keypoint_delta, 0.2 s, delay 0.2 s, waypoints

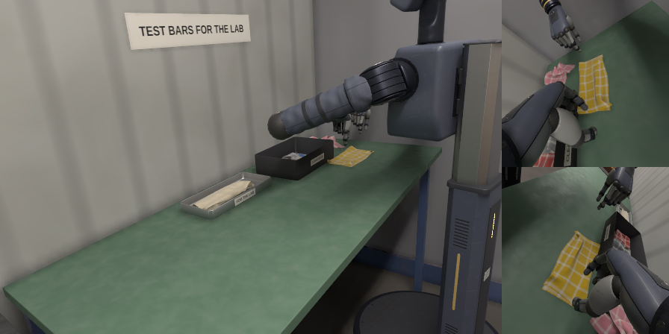R 507 420 1715, 0 100 0, -65 0 -76, 29, tips 15 16 124, 15 77 125, 6 43 74, -10 40 66, -22 39 59. L 360 397 1456, 0 100 0, -32 0 -95, 20, tips 15 -23 124, 15 -72 126, 7 -43 74, -10 -41 66, -22 -39 60. Base. Camera 530, -3 31 95, 100 9 0

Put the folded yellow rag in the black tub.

R485575505t500500500i500500500m500500499r500500500l500500500 L500500500501500505499500496t500501501i500501500m500500499r500500500l500500500 B500500499
